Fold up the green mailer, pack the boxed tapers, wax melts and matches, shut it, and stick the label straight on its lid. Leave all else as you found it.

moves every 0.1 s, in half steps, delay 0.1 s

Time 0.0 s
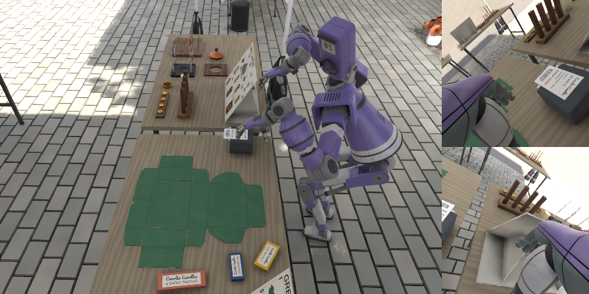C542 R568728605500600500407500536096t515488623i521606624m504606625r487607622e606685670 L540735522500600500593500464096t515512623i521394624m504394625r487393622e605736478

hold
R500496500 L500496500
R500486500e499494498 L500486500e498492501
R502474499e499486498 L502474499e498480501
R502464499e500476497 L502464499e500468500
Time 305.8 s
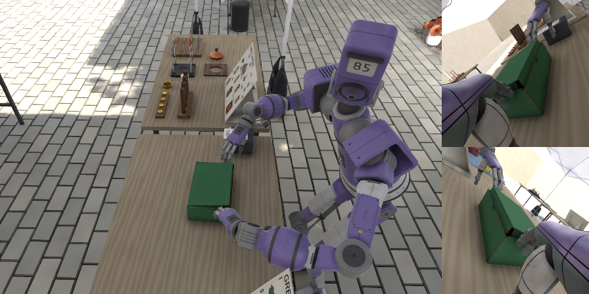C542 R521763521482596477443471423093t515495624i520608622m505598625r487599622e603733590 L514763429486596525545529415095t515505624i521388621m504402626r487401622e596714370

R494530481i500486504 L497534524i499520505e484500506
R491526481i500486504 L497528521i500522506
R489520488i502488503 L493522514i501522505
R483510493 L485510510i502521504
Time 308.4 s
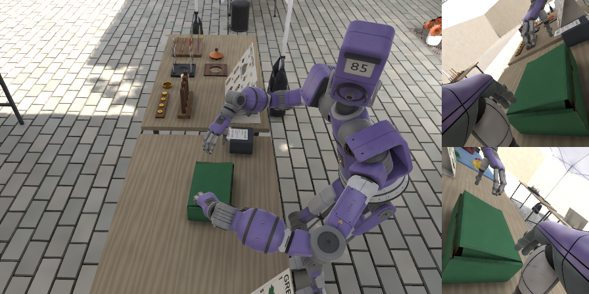C542 R504749521486597481442476422089t515495624i521598625m504599625r487599622e583731586 L497750433489597521546523414088t515505624i521401626m504401626r487401622e580709376

R567566513502506499500 L561564476
R558568505 L555566487500498500500
R548572500 L546570495
R541568496502500499500 L540568500
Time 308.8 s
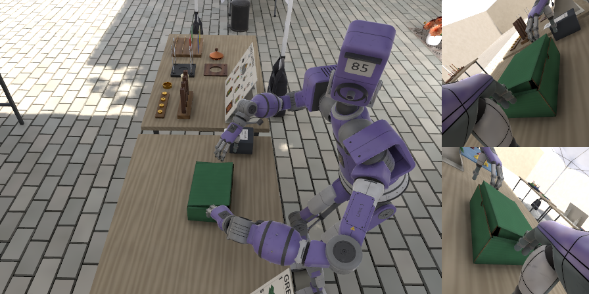C542 R517764522486597482440477424089t515495624i521598625m504599625r487599622e599733589 L509764429489597520548523415088t515505624i521401626m504401626r487401622e591713371

R523544490 L527546506
R507520486 L509520511
R499506487 L499506514
R498502489 L499502514
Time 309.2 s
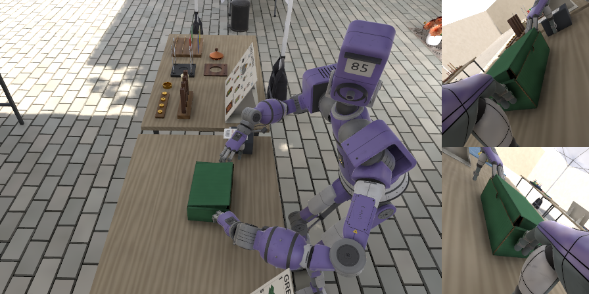C542 R520770520486597482440478424088t515495624i520597626m504599625r487599622e602736587 L513770431489597520548523415087t515505624i520404626m504401626r487401622e594715371

R499500487 L502500514
R499502487 L502500514
R501502489i502505499 Li502495499
Ri503508499 L501502510i503492498
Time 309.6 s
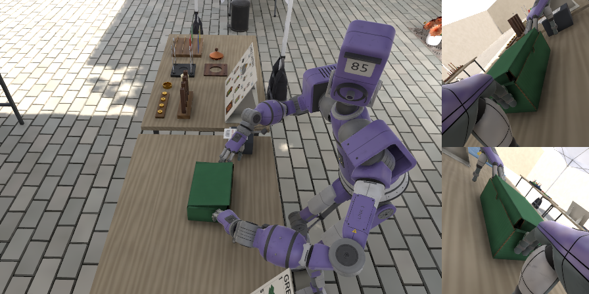C542 R519770519485597482439477424085t515495624i519592626m503598625r487599622e601736586 L513770432489597520549523416084t515505624i519408627m504403626r487401622e593715371

Ri503510498m501501500 Li504490498
Ri504511498 Li504489498m500498499
Ri505512498 Li505488497
R499496493500498494500i505513497m501502500 L499496508499502496500i505486497m500498499
R498486494499498490500i506514497m501502501 L498486510499502490500i505485497
R492476494500498484500i506515496 L492476509500502484500i505484497m500498500
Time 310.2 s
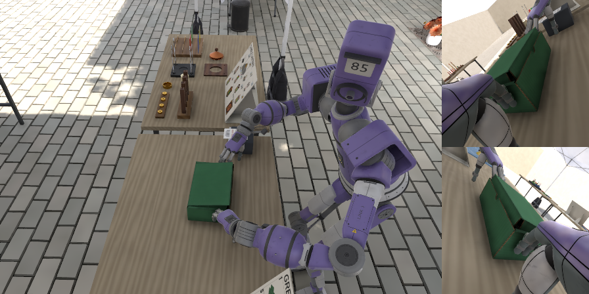C542 R519769519488598482438479424085t515495624i519592626m504598625r487599622e600736586 L512769432490598520550522416085t515505624i520408626m504402625r487401622e592714371

R489468494499498480500i506516496m501502500 L489470512499504477500i506484496
R483462493498498473500i506517496 L484462512499504472500i506483495m500500501e446476518
R479458494496496469500i506518495 L479456513499502469500i506482495m500501500
R475456493495496467500i506519495 L476456513498502467500i506481495
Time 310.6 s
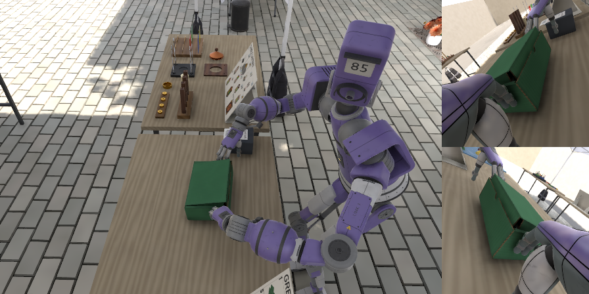C542 R517763519504598482435489425087t515495624i520594626m505599626r487599622e588733586 L510763432507598518552512416086t515505624i520407626m504401625r487401622e583710374

R473456494495498467500i506519495m500499500 L472458514499504466500i507480495
R471458494495498467500i506520494 L471460515501504467500i507480494
R469458492495498467500i506520494m499499500 L469460516499504466500i507480494
R467462492496496469500i507521494 L468464515498504467500i508480493
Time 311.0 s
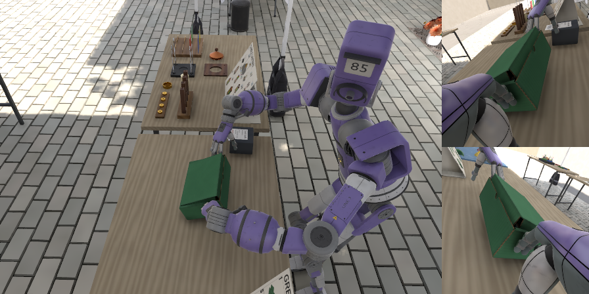C542 R511753520530593479434505425087t515495624i520595626m505599625r487599622e573729582 L504753432534593517554496416086t515505624i520405626m504402625r487401622e569706384

R465464491496496469500i507521493 L466464516499504469500i508479493
R468470491496496471500i507520493 L468470518499504472500
R474476491496498477500i508521493 L472476517500504476500i508479493
R485484489495498486500i508522493 L485484516501504486500i508478493
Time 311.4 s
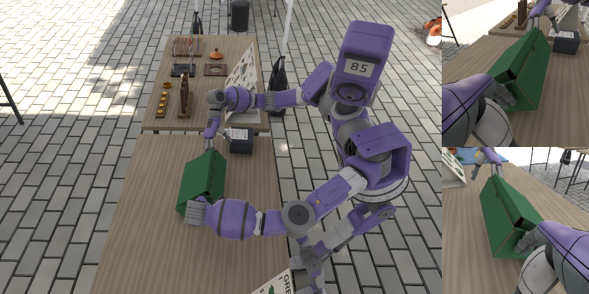C542 R505747521549584478436518425088t515495624i520596626m504599625r487599622e561725575 L498747432552584515552483416087t515505624i520404625m504402625r487401622e556699400

R495490488496496495500 Li508478493
Ri509522492
Li509478492
hold
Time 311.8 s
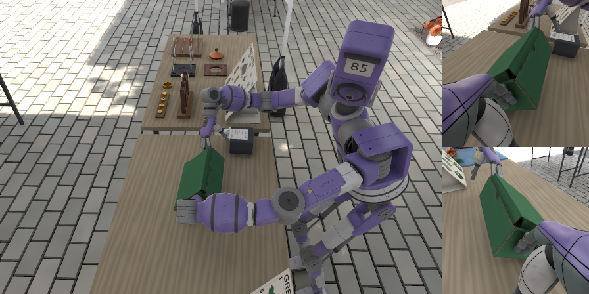C542 R504746521551583478437520425088t515495624i520596626m504599625r487599622e559724574 L497747432554583515551481416087t515505624i520403626m504402625r487401622e554698402

Ri509523492
R502498487i510523491 L503498516i509478492
R512506487496496511500i510523491 L513506515504504510500
R525514486497496521500 L526516515504504520500
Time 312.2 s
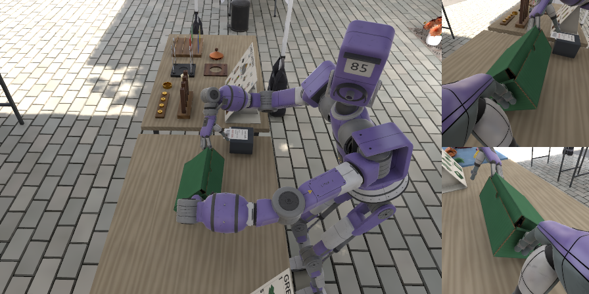C542 R504747521551583478436519425088t515495624i520596626m504599625r487599622e561725575 L497747432553583515552482416087t515505624i520403625m504402625r487401622e556699399

R537524484498496531500i510524491 L539524514505506530500i510478492
R541530483499496535500i511523491 L543530513506506534500e572530424
R542536484499494538500 L544536514506504537500i510477492
R539538484499494538500i511524491 L540538515506504537500
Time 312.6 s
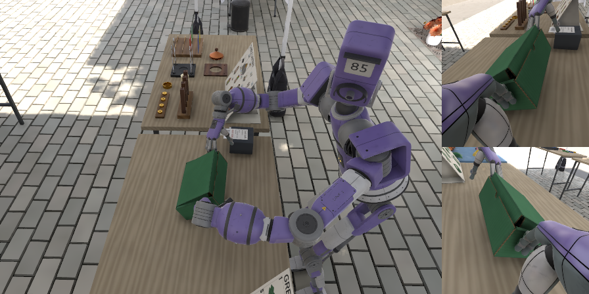C542 R511753520530593480433506426088t515495624i520597625m504599625r487599622e575729583 L504753431533593516554494416088t515505624i521402625m504402625r487401622e571706382

R537540484499494535500 L537540515506506537500
R531538484498494534500 L532538515506506534500
R527538485499494533500 L529538518505506530500
R524534485499494530500i511523492 L524534519505506527500
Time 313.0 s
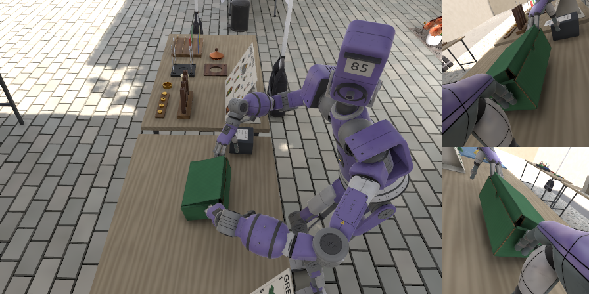C542 R516762520505598481434489425089t515495624i521598625m504599625r487599622e591732587 L510762431508598517554510416087t515505624i521403626m504402625r487401622e585711373

R519530486500496524500 L519530518505506524500i510476490
R515524484499496520500e537520491 L516526518504506520500i510475490
R511516485499494514500i511523491 L512518516503506513500
R509514486498494510500 L509514516502506509500i510474490
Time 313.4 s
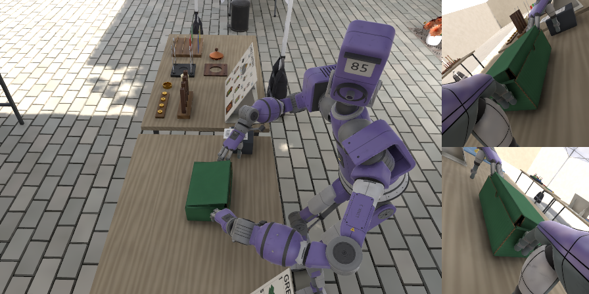C542 R519769519489598483437480425088t515495624i521597626m504599625r487599622e600735587 L512769431492598519551520416087t515505624i521403626m504402625r487401622e593714371

R504504502 L505506506502506506500
R503496519i511524490 L502498490
R501474520 L499474487
R499452508500496500500i507517491 L497450497i507484493e496474490
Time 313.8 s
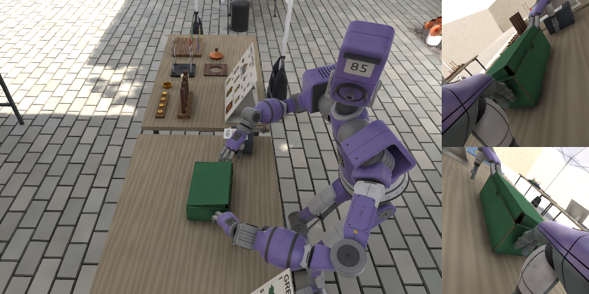C542 R519769523486597482438478425094t515495624i526608623m504599625r487599622e602733590 L512769428489597520550523416093t515505624i524392623m504402625r487401622e594714370

R497438500i506513493 L496438501i505490495
R496436498i505509495 L497438503i504494497
R499456498i504507496 L500458503i503497498
Ri500504497 L500482503i502499500
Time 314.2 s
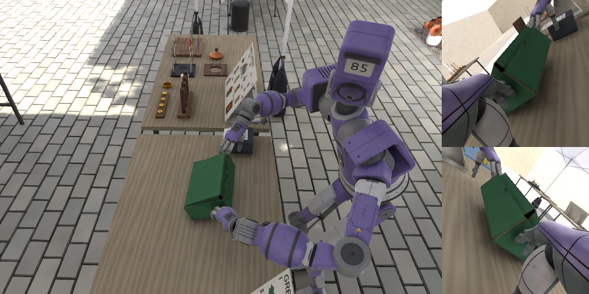C542 R519757524486598483439478424095t515495624i528612621m504599625r487599622e598728593 L511757427489597520549523416095t515505624i526388621m504402625r487401622e594709368

R500494497i498499499 Li501501501
Ri497497500 L500498503i500504502
Ri497495501 Li499505502
Ri496491504 Li496507502
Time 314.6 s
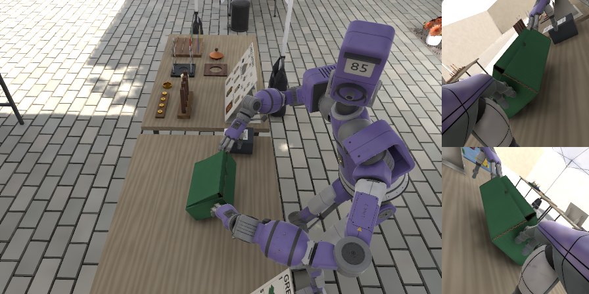C542 R519756524487597482439478424094t515495624i526610621m504599625r487599622e598728593 L511756428489597520548523416093t515505624i527391623m504402625r487401622e594709368

Ri496490504 Li495508502
Li496506501
L502492514495500497500t500505499i498499500m500495500r500494500
L508476543485502489500t500508498i499496499m500492500r500493500
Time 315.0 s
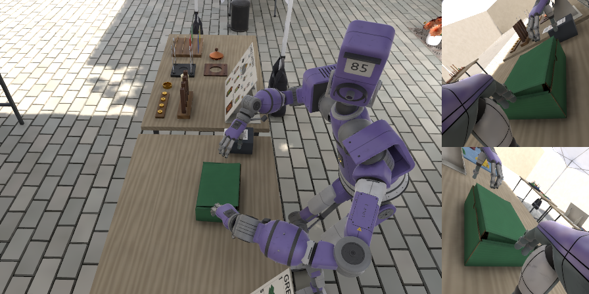C542 R519756524487597482439478424089t515495624i521599625m504599625r487599622e598728593 L512755429490598519548521415091t515506624i521399625m504400625r487400622e593708368

L515466566478504484500t500507499i500495499r500493500
L519470576477504483500
L525478577477504483500r500499500
L528482574476504484500e438480533
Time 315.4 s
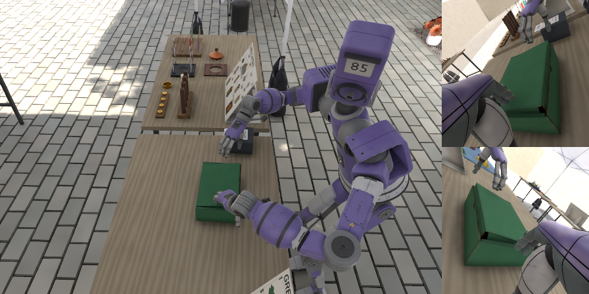C542 R519756524487597482439478424089t515495624i521599625m504599625r487599622e598728593 L516750441501600504548504412096t515513623i521394624m504394625r487393622e582705373

L528484566476504484500
L529482554477504483500
L524492537483504486500
L513516518491502492500
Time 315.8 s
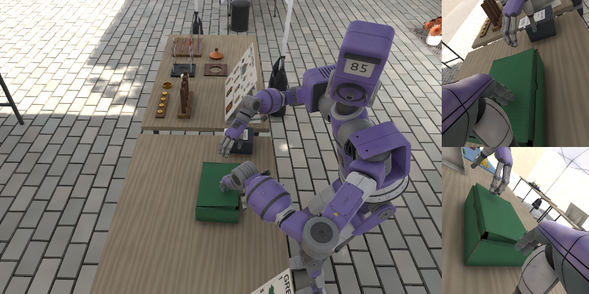C542 R519756524487597482439478424089t515495624i521599625m504599625r487599622e598728593 L523746454513598485544481412096t515513623i521394624m504394625r487393622e570701381

L505534503
L502532499
L502526499
L502524499
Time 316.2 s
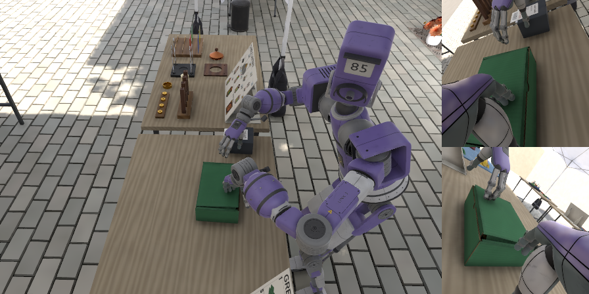C542 R519756524487597482439478424089t515495624i521599625m504599625r487599622e598728593 L524753455514598484543480412096t515513623i521394624m504394625r487393622e570704382

L500520500
Lm500500501
hold
Lm500498501
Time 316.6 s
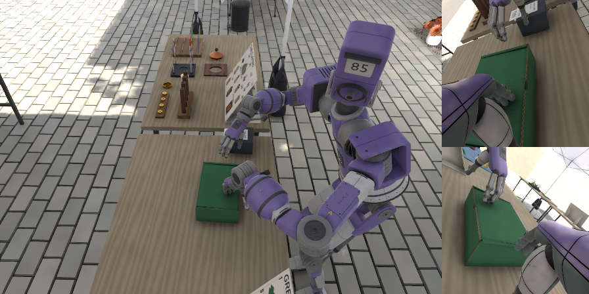C542 R519756524487597482440478424089t515495624i521599625m504599625r487599622e598728593 L524754455513598485543481412096t515513623i521394624m504395625r487393622e571705382

Lm500497501
hold
hold
Lm500496500
hold
hold
Lm500495500
hold
Lm499495500
Lm499494500
hold
L502510499
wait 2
Lm499493499
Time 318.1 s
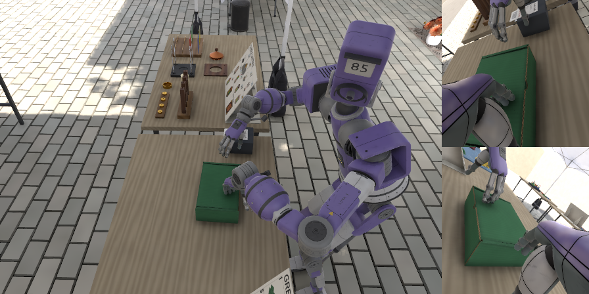C542 R519756524486597482440478424089t515495624i521599625m504599625r487599622e598728593 L524754455512598486544482412096t515513623i521394624m504394625r487393622e571705381

hold
hold
hold
hold
hold
hold
hold
Lm500493499
hold
hold
Lm499492500
hold
hold
hold
hold
hold
hold
Lm500492499
hold
hold
Lm499491498
hold
hold
hold
hold
hold
hold
hold
Lm500492499
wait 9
Lm500492500
hold
hold
hold
Lm499491499
hold
hold
hold
Lm500491498
hold
hold
hold
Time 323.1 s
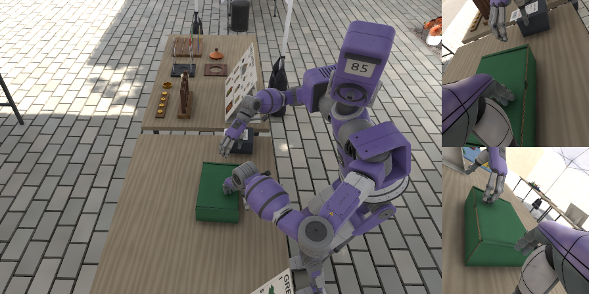C542 R519756524486597482440478424089t515495624i521599625m504599625r487599622e598728593 L524754455512598486544481412096t515513623i521394624m504393625r487393622e571705381

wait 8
Lm499492499
R495500504502504496500t500506500i500494500m500496500r500496500 L501498502
R488500516507512486500t500512500i500488500m500490500r500490500 L501470502
R480498528510520478500t500513500i500487500m500488500r500488500 L483450499497506497500
R478496533512524477500t500513500i500487500m500488500r500488500 L445458492499518498500m501505500
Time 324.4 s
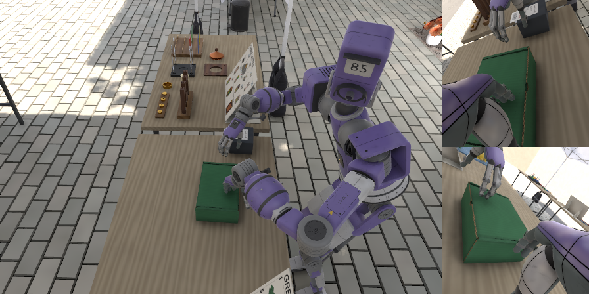C542 R516755528496599488430489430065t515507624i521586625m504588625r487588622e594727593 L521747454513598484540480411096t515513623i521394624m503386624r487393622e570702382

R479496531513524475500t500513500i500487500m500488500r500488500 L416478486499528498500m501507501
R479496531512524474500t500512500i500488500m500488500r500488500 L405488482499530498500m501506501
R479496531510524475500t500510500i500488500m500488500r500488500 L402490482500530500500e448478562
R479498531510522475500t500509500i500496500m500489500r500490500 L400488483500530503500
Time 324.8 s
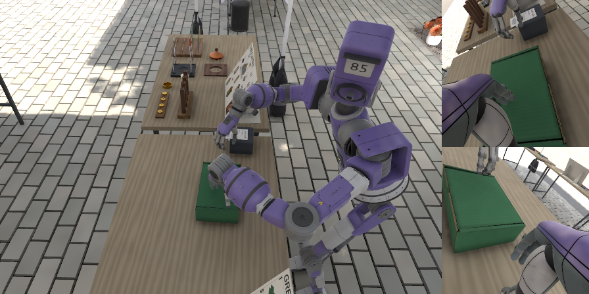C542 R513755534511599495419506441038t515520624i521572625m504574626r487574622e586724593 L503745451511598482522480405096t515513623i521394624m504393625r487393622e559699393

R479498531512522474500t500502500i500495500m500494500r500495500 L417490484500526503500m500501500
R479498531513524475500t500502500m500497500r500497500 L457496490498514501500
R479498531513524475500i500499500 L489500496498504501500
R479498531513522475500t500508498i500497499m500497499
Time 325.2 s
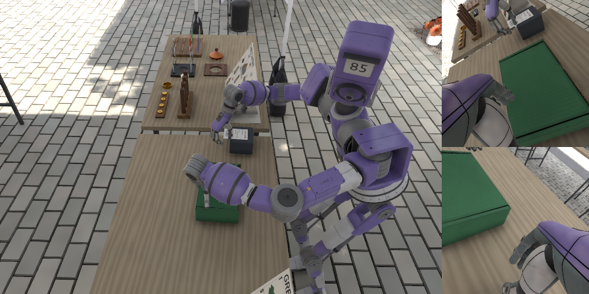C542 R509754542532595500413530460028t515525624i521568625m504568626r487568622e576722590 L492743449508598480510480403096t515512623i521394624m504394625r487393622e553696403

R479498531510522475500t500502500i500499500m500499500
R479500531510524475500t500504500i500497500m500498500 L499502498
R479500531513522475500t500497501i500501501m500501500
R479498531513522475500t500499500
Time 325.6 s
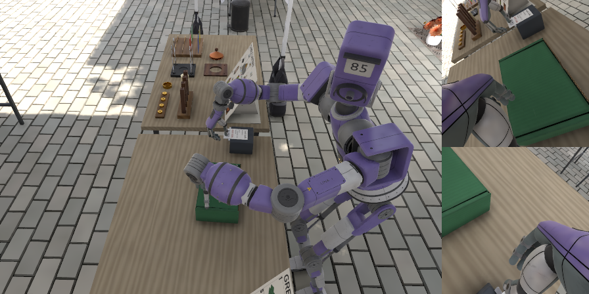C542 R505754549550587501416549478024t515527624i521566625m504567625r487568622e568720586 L492743449507598480510479403096t515512623i521394624m504394625r487393622e553696403

R481498533513524475500e460478482
R481500533512522474500e461470486
R479500534512522477500e461466486
R479500531512522477500e463468482
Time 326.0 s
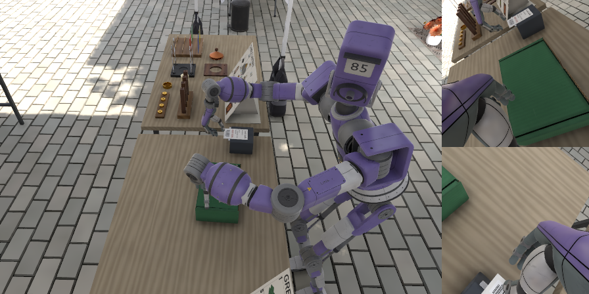C542 R502753556564577498423564495025t515527624i521567626m504567625r487568622e559714582 L492743449507598480510479403096t515512623i521394624m504394625r487393622e553696403

R484500527510520481500e467472484
R492500515506510489500
hold
hold
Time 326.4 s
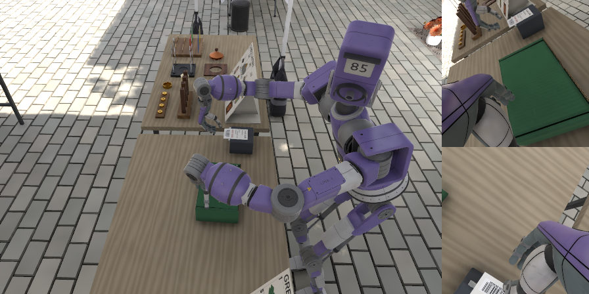C542 R500753559571570495430571505025t515527624i521567626m504567625r487568622e554710579 L492743449507598480510479403096t515512623i521394624m504394625r487393622e553696403

hold
hold
hold
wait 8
R510516499e511500512
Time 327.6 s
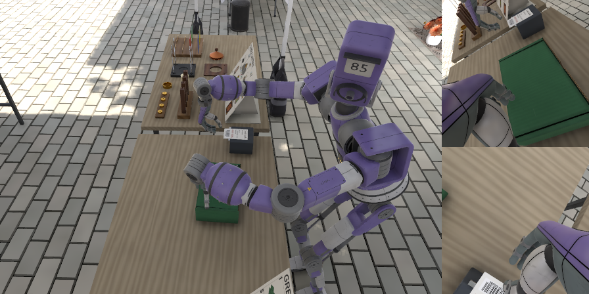C542 R500753559571571495430571505025t515527624i521567626m504567625r487568622e554710580 L492743449507598480510479403096t515512623i521394624m504394625r487393622e553696403

R520532501e521500521
R528534502
R530522501
R531514499
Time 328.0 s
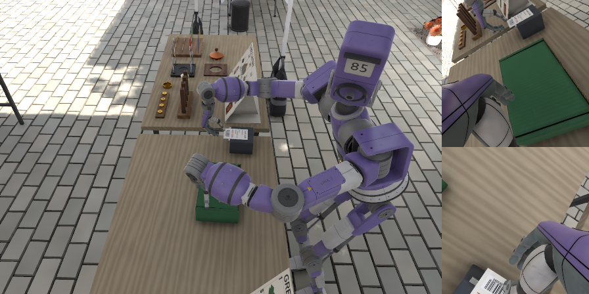C542 R507759559571571496429571505026t515527624i521567626m504567625r487568622e559711584 L492743449507598480510479403096t515512623i521394624m504394625r487393622e553696403

R530506498
R520504499
hold
hold
